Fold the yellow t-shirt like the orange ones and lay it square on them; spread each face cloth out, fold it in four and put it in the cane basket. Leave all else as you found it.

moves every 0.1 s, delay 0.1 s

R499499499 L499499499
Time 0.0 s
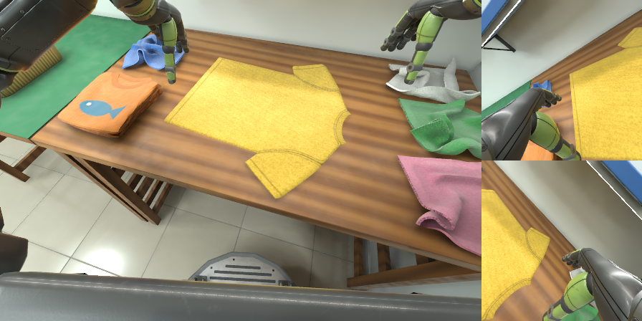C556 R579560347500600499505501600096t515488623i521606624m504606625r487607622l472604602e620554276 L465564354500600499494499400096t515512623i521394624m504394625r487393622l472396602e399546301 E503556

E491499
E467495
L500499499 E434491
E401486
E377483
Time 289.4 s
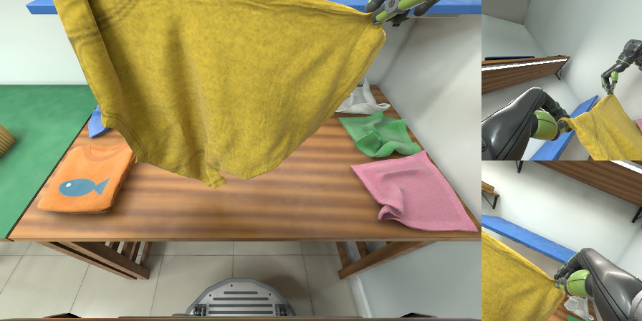C552 R540520317469582548500450586000t515543625i522555627m502548624r488547622l472549609e622531269 L457503317569562538446579471000t515461625i522448626m506452624r488453622l472413610e374553268 E500552

R500499498500501499500 L502500498
R499499497500502497500 L504500498
R499500497500502496500 L504501498
R499500497500502496500 L505501498
R499500497500503496500 L505501498
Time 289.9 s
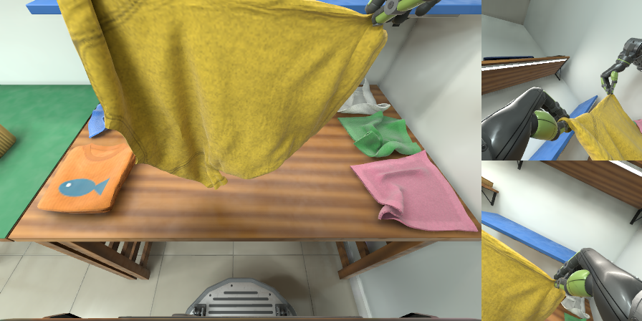C552 R540520316474583548500450586000t515543625i522555627m502548624r488547622l472549609e621529270 L458503316569562538446579471000t515461625i522448626m506452624r488453622l472413610e374553268 E500552

R499499497500503496500 L505500498
R499499498 L503500498
hold
hold
R501499499
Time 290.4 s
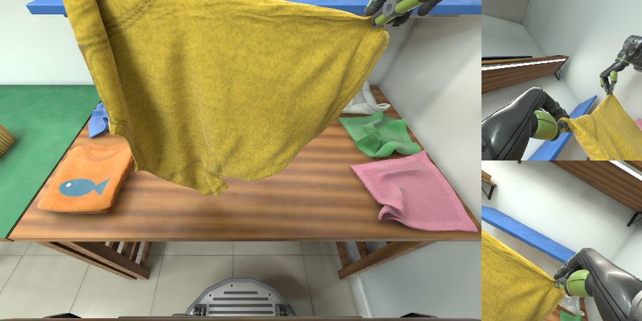C552 R539520315479584549500450586000t515544625i522555627m502548624r488547622l472549609e618526272 L460504316569562537446579471000t515461625i522448626m506452624r488453622l472413610e374553269 E500552

hold
hold
B494503500
B482508500
B469515500
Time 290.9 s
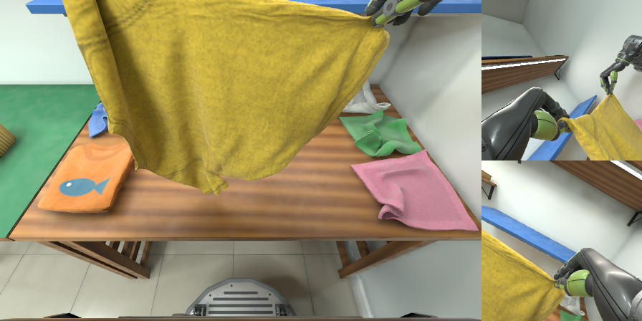C552 R539521315479585549500450587000t515544625i522555627m502548624r488547622l472549609e618526271 L460504316569562537445579471000t515461625i522448626m506452624r488453622l472413610e374552268 E500552

B458520500
B450524501
B447525501
B448524500
B453522500
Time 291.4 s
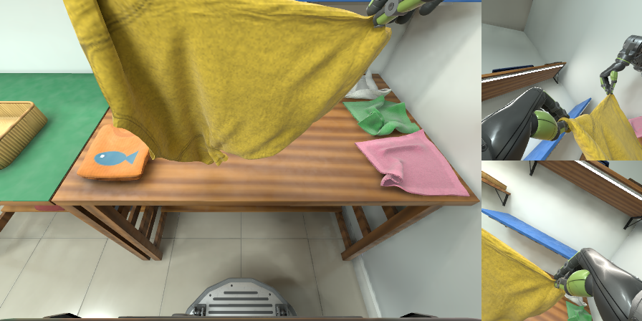C552 R539520315479584549500449586000t515544625i522555627m502548624r488547622l472549609e619526273 L460504316569561538446579472000t515461625i522448626m506452624r488453622l472413610e374553269 E500552

B461518500
B472513500
B485507500
hold
hold
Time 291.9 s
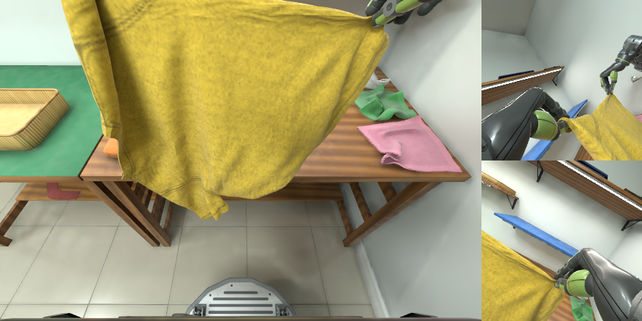C551 R539520315479584550500449586000t515544625i522555627m502548624r488547622l472549609e619527274 L460504317569561538446579472000t515461625i522448626m506452624r488453622l472413610e375553271 E500552

hold
hold
hold
hold
hold
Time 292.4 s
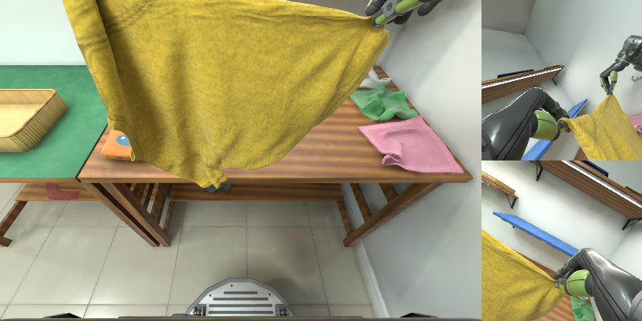C552 R539520315479584549500450586000t515544625i522555627m502548624r488547622l472549609e618526272 L460504316569562538446579471000t515461625i522448626m506452624r488453622l472413610e374553269 E500552

hold
hold
hold
hold
hold
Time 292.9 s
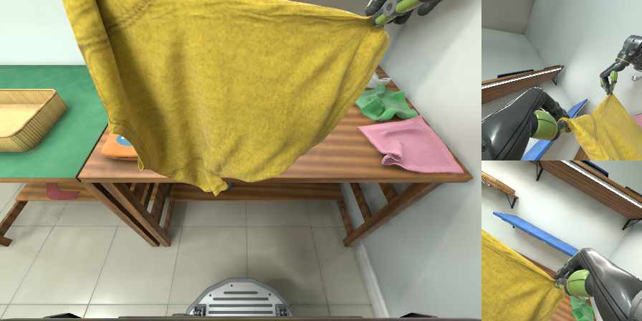C552 R539520315479584549500450586000t515544625i522555627m502548624r488547622l472549609e618526272 L460504316569562538446579471000t515461625i522448626m506452624r488453622l472413610e374553268 E500552

hold
hold
hold
hold
hold
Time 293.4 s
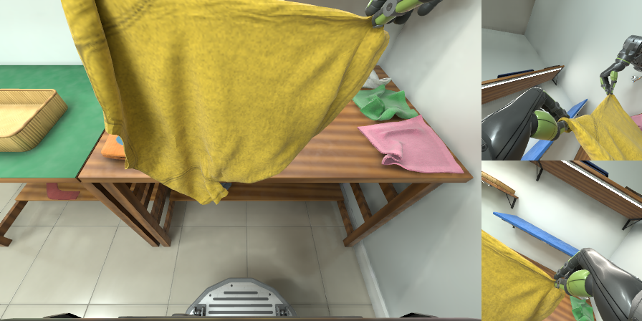C552 R539520315479584549500450586000t515544625i522555627m502548624r488547622l472549609e618526272 L460504316569562538446579471000t515461625i522448626m506452624r488453622l472413610e374553268 E500552

hold
hold
hold
hold
hold
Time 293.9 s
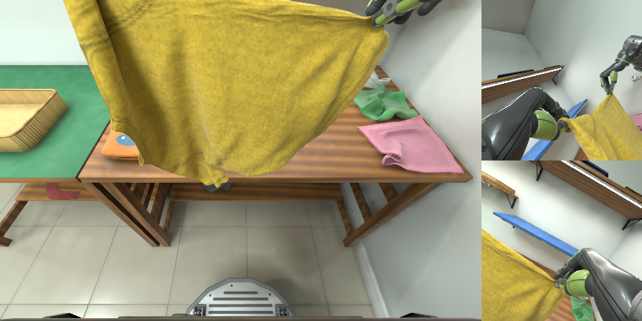C552 R539520315479584549500450586000t515544625i522555627m502548624r488547622l472549609e618526272 L460504316569562538446579471000t515461625i522448626m506452624r488453622l472413610e374553268 E500552

hold
hold
hold
hold
hold
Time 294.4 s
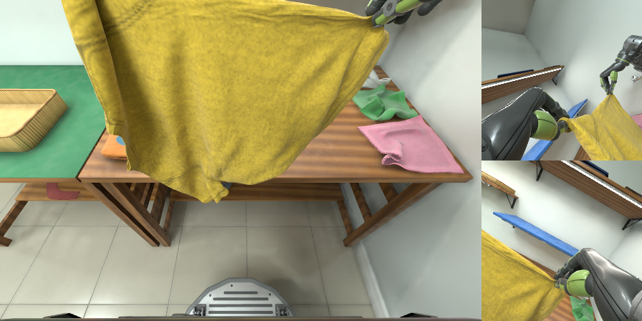C552 R539520315479584549500450586000t515544625i522555627m502548624r488547622l472549609e618526272 L460504316569562538446579471000t515461625i522448626m506452624r488453622l472413610e374553269 E500552

hold
hold
hold
hold
hold
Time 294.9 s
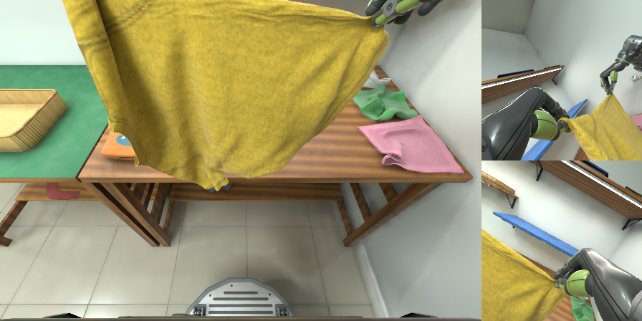C552 R539520315479584549500450586000t515544625i522555627m502548624r488547622l472549609e618526272 L460504316569562538446579471000t515461625i522448626m506452624r488453622l472413610e374553268 E500552

hold
hold
hold
hold
hold
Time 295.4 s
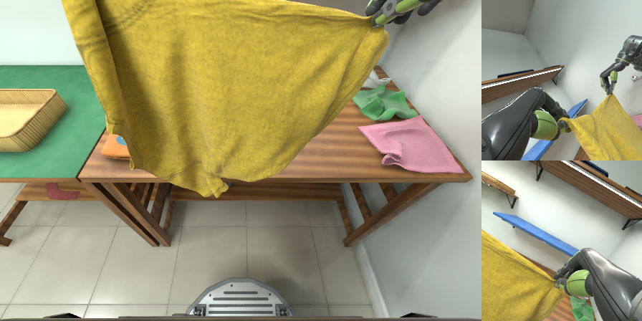C552 R539520315479584549500450586000t515544625i522555627m502548624r488547622l472549609e618526272 L460504316569562538446579471000t515461625i522448626m506452624r488453622l472413610e374553268 E500552

hold
hold
hold
hold
hold
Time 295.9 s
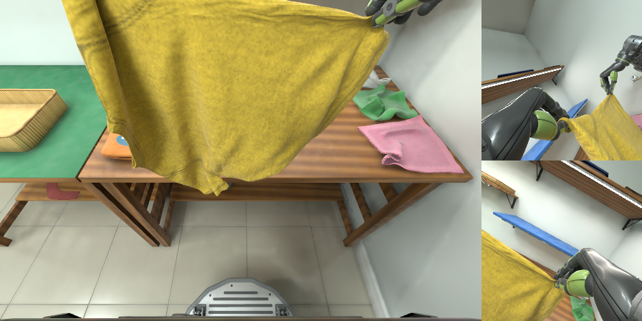C552 R539520315479584549500450586000t515544625i522555627m502548624r488547622l472549609e618526272 L460504316569562538446579471000t515461625i522448626m506452624r488453622l472413610e374553268 E500552

hold
hold
hold
hold
hold
hold
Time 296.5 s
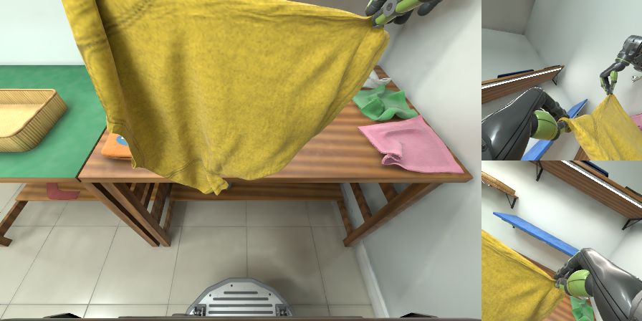C552 R539520315479584549500450586000t515544625i522555627m502548624r488547622l472549609e618526272 L460504316569562538446579471000t515461625i522448626m506452624r488453622l472413610e374553268 E500552

hold
hold
hold
hold
R501505500496500500500 L502505499
R502511501492500499500 L503513500499500501500
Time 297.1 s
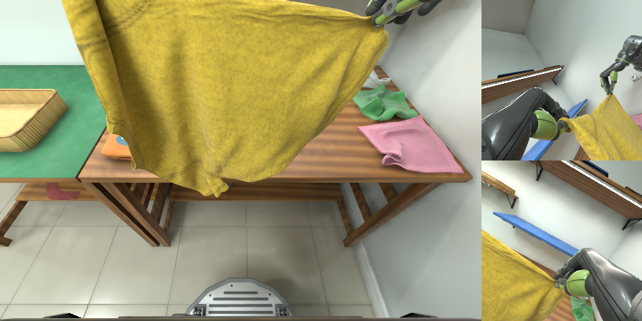C552 R539520315479585549500450587000t515544625i522555627m502548624r488547622l472549609e618526272 L460504316569562538446579471000t515461625i522448626m506452624r488453622l472413610e374553268 E500552

R503518503488500498500 L504521501499499502500
R504523505485501498500 L505526502499499502500
R505526506484501499500 L505528503498499502500
R505527506485500499500 L505529504498499502500
R505527506487500499500 L506529504499499503500
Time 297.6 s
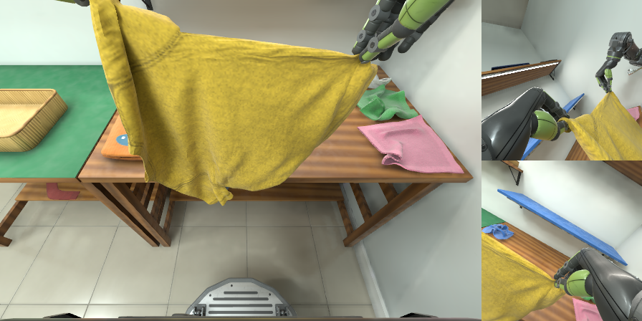C552 R541533316481595526500474596000t515544625i522555627m502548624r488547622l472549609e618529274 L462517317567565537444576468000t515461625i522448626m506452624r488453622l472413610e372557264 E500552

R505527505490500499500 L505529504499498503500
R505528506492500499500 L505529505499498502500
R504528506493500499500i496471486 L505529506499498502500e496503489
R505529507494500500500 L505530507498498502500
R505529508495500500500 L504530509499498502500
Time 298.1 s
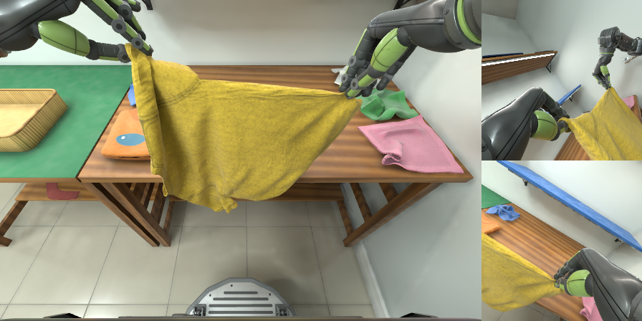C552 R543548319483598509499491600000t515544625i522556627m502548624r488547622l472549609e620535275 L465534321563568538442573465000t515461625i522448626m506453624r488453622l472413610e370559258 E500552

R505529508496500500500e505511495 L504531510499498502500
R505529509496500500500 L504530511499498502500
R504528510497500500500 L504529512499498501500
R504527511497501500500 L504528513499498502500
R504526511 L503527514499498502500
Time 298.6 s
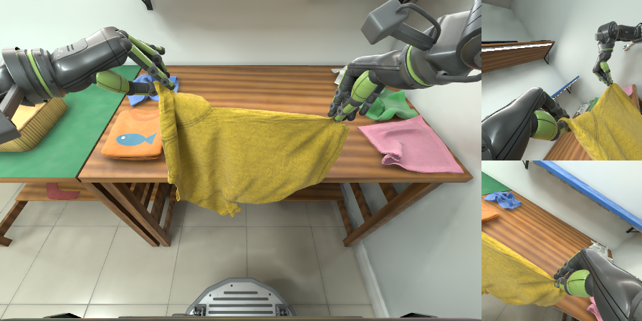C552 R545565324483598501499499600000t515544625i523556627m502548624r488547622l472549609e622543273 L467551327559571538441571461000t515461625i522448626m506453624r488453622l472413610e370563256 E500552

R503525511 L503525514499498502500
R503523511 L503524515498498502500
R503522513 L503522517498497502500
R502521514501500500500 L502522519499497502500
R502521515502500500500 L502522520499498502500
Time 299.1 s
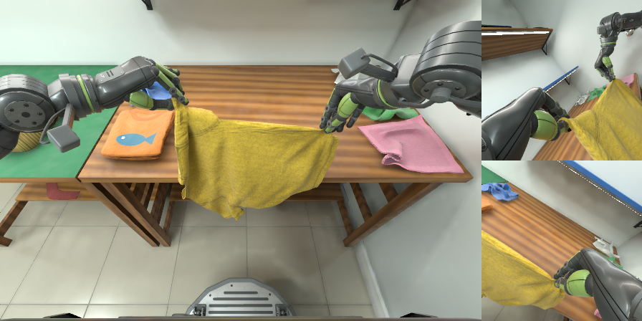C552 R547578331483598500500500600000t515544625i523556627m502548624r488547622l472549609e623549273 L469565336555574539440567457000t515460625i522448626m506453624r488453622l472413610e372569261 E500552

R502521516502500500500 L502522522499498503500
R502520516502500500500 L502520523498498503500
R502519517503500500500 L502519524498498503500
R502518518504500500500 L502518525499497502500
R502518520504500500500 L501518527499497502500
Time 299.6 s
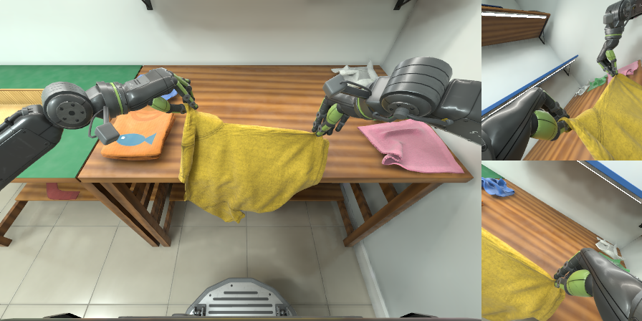C552 R548590341483598504500496600000t515544625i523556627m502548624r488547622l472549609e622554274 L470577349550578538439563453000t515460625i522448626m506453624r488453622l472413610e378576268 E500552

R501516520505500500500 L501517527498498502500
R500514518505500500500e497505504 L501515525498498503500e512504516
R500512515505500500500 L501512522499498503500e511502514
R501508512504500500500 L500507517e509503510
R501505508503501500500 L500505512500499501500e507502508
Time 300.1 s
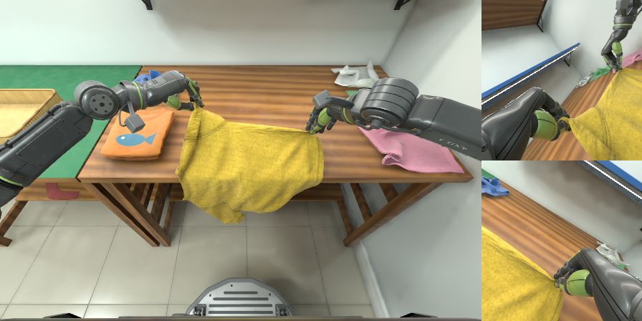C552 R548599351483598511499488599000t515544625i522556627m502548624r488547622l472549609e620558276 L470586362546581537438559449000t515460625i522448626m506453624r488453622l472413610e385580277 E500552

R500501504 L499502506
R500499500501500500500 L499499501500499500500
hold
hold
hold
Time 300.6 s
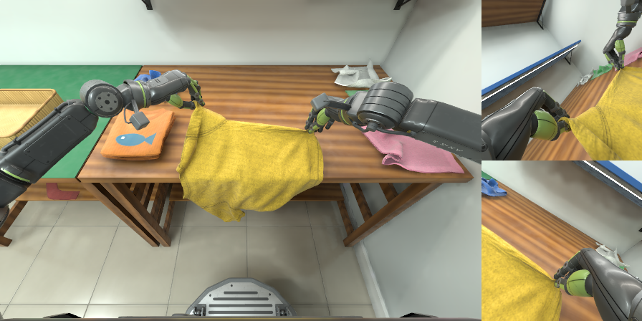C552 R549600353483598514500486599000t515544625i523556627m502548624r488547622l472549609e620559276 L470587365545581538438559448000t515460625i522448626m506453624r488453622l472413610e386580279 E500552

hold
hold
L499499499
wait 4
B503499500
B511497500
B524493500
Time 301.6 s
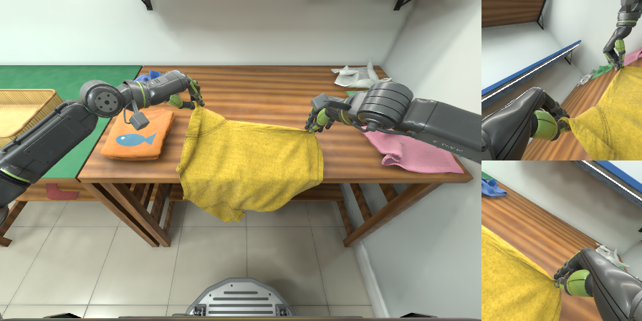C552 R549599353483598514500486599000t515544625i523556627m502548624r488547622l472549609e620559277 L470587365545581538438559448000t515460625i522448626m506453624r488453622l472413610e386580279 E500552

B536490500
B545487500
L501501504 B551485500
B554484500
B553484500
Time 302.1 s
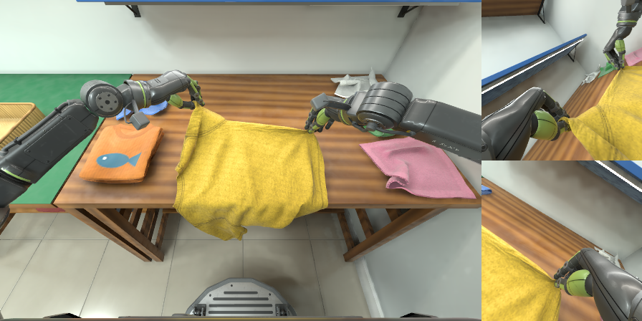C552 R549600353483598514500486599000t515544625i523556627m502548624r488547622l472549609e619559274 L470588365545581538438559448000t515460625i522448626m506453624r488453622l472413610e386580276 E500552

B551485500
B544487500
B536490500
B525493500
B513496500
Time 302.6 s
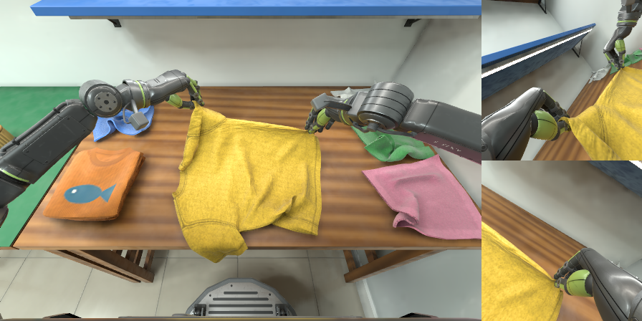C552 R548600352482598513500486599000t515544625i523556627m502548624r488547622l472549609e619559273 L470588364545581538438558448000t515460625i522448626m506453624r488453622l472413610e385580276 E500552

hold
hold
hold
hold
hold
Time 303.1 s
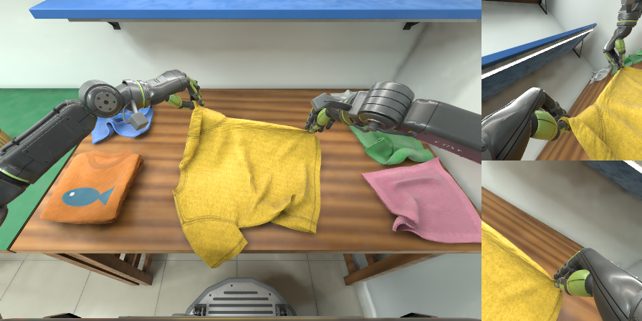C552 R549599353483597514500486599000t515544625i523556627m502548624r488547622l472549609e620559277 L470587365545581538438559448000t515460625i522448626m506453624r488453622l472413610e386580279 E500552

hold
hold
hold
hold
hold
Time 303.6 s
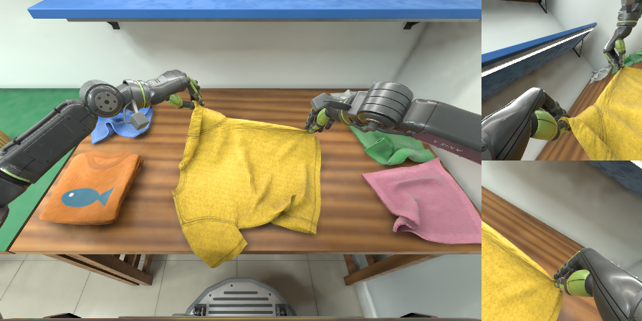C552 R549600353483598514500486599000t515544625i523556627m502548624r488547622l472549609e620559276 L470587365545581538438559448000t515460625i522448626m506453624r488453622l472413610e386580279 E500552

hold
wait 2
R500501504 L500502503
R500504509 L500506508500501500500
R500507515 L500510514500502500500
R500508519501500500500 L500512518501502499500
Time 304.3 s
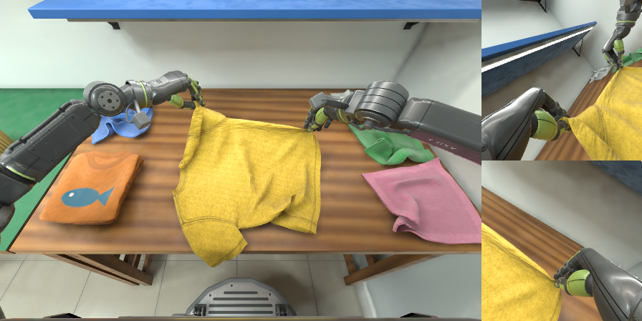C552 R549602357483598514500486599000t515544625i523556627m502548624r488547622l472549609e618560279 L470590369546581537437559449000t515460625i522448626m506453624r488453622l472413610e389582281 E500552

R500508520 L500513519501502499500
R501508519501500500500 L500513519501503499500
R501508518502500500500 L499513520501503499500
R500508518 L499514520501502499500
R499508518502500500500 L500513519501502499500
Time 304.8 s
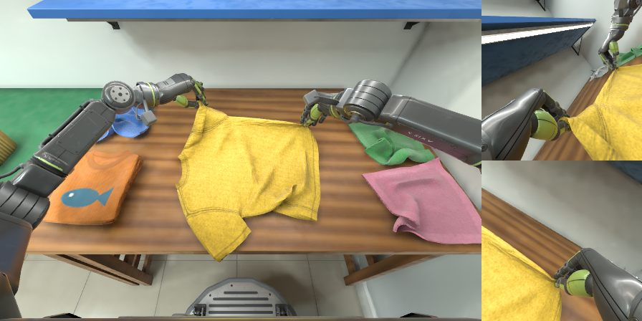C552 R549606367483597515499484599000t515544625i523556627m502548624r488547622l472549609e615562282 L470597379549579536436561452000t515460625i522448626m506453624r488453622l472413610e396586285 E500552

R500507518502500500500 L500513519501503499500
R500507517503500500500 L500513520502503499500
R500507517503501500500 L500513520502503499500
R500507516503500500500 L500513520502503499500
R500506515504500500500 L500513519502503498500
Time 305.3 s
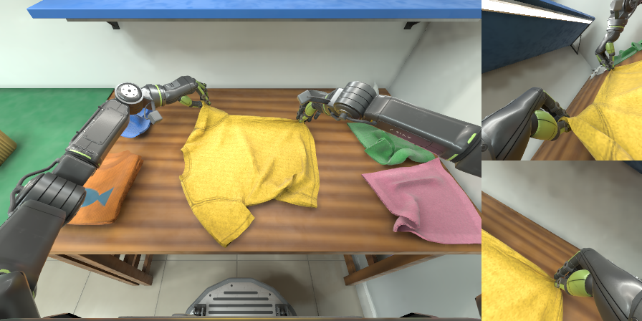C552 R549611377483597519500481598000t515544625i523556627m502548624r488547622l472549609e610565287 L470605390553577535435563458000t515460625i522448626m506453624r488453622l472413610e409590292 E500552

R500505513504500500500 L500511517502502498500
R501504511504500500500 L499510514501502498500
R500502507503500500500 L499507511501502499500
R500501505502500500500 L500505507
R500500502 L500501503501500500500
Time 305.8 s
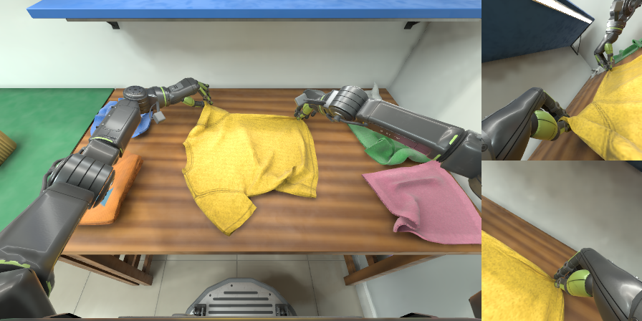C552 R549614383483595524499475597000t515544625i523556627m502548624r488547622l472549609e607568289 L471611398557575534436567462000t515460625i522448626m506452624r488453622l472413610e422586300 E500552

R500500500501501500500 L499499500500500500500
hold
R499498499
hold
hold
L500499498
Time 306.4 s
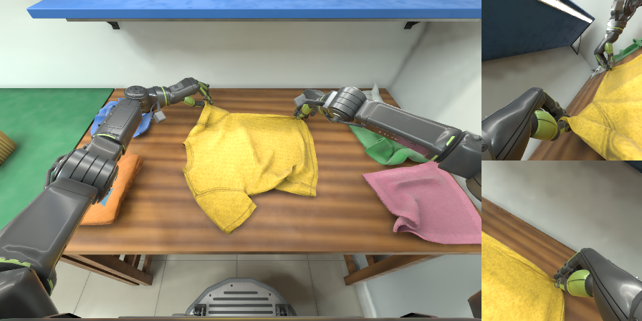C552 R549614384483595526500474597000t515544625i523556627m502548624r488547622l472549609e607568289 L471612399557575534436567462000t515460625i522448626m506452624r488453622l472413610e425584302 E500552

R499498499
hold
L499498498
hold
hold
hold
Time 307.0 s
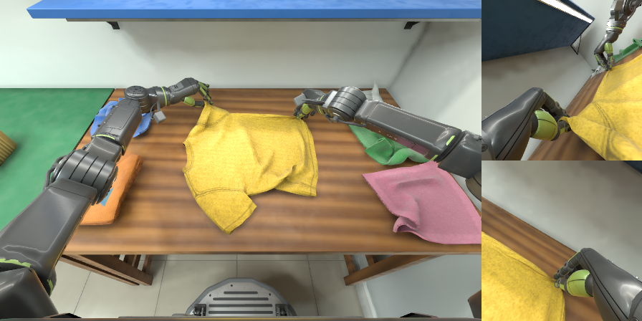C552 R548614384483595526500474597000t515544625i523556627m502548624r488547622l472549609e607568289 L471612398557575534436567462000t515460625i522448626m506452624r488453622l472413610e424584302 E500552

R500500499502500499500
R500502500504500498500
R501503500505501497500
R500502500506501497500
R500503500506501497500
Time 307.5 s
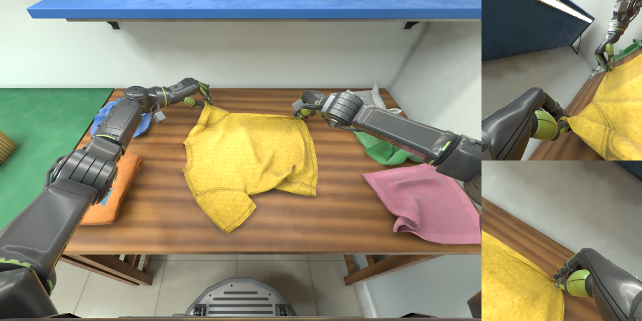C552 R549615384486594531500469595000t515544625i523556627m502548624r488547622l472549609e607570289 L471612398557575534436567462000t515460625i522448626m506452624r488453622l472413610e424584302 E500552

R500502500505501497500
R500501499503500498500
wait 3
Rt506541476
Rt504530484i497480491m502498497r499505501l499506501
Rt501501497i498500498m501512502r497520503l498515502
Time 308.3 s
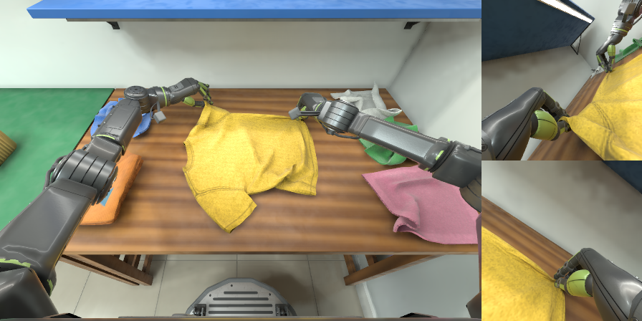C552 R549616385489592537499463593000t515544625i522556627m502548624r488547622l472549609e607572288 L471612398557575534436567462000t515460625i522448626m506452624r488453622l472413610e424584302 E500552

Rt500477500i499516499m500519501r499522500l499521501
Rt499472500i499517498m501520501r500520499l501520500
Rt499474501i500517499m501516500r502511498l502513499
Rt500490499i500507499r501506499l502508499
Rt500498500
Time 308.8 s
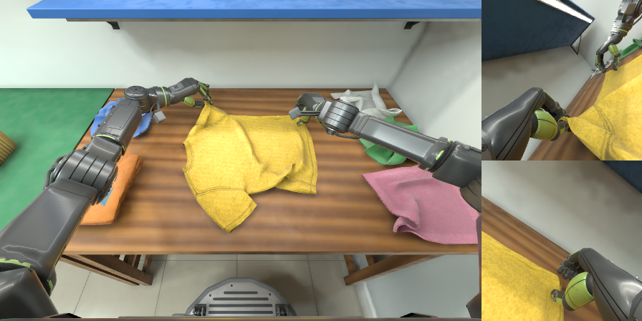C552 R549616385489592537499463593036t515521625i521573625m504570625r487572622l472573610e607572288 L471612398557575534436567462000t515460625i522448626m506452624r488453622l472413610e424584302 E500552

Rt500501500
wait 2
R500499500
hold
R499498500
R499497501
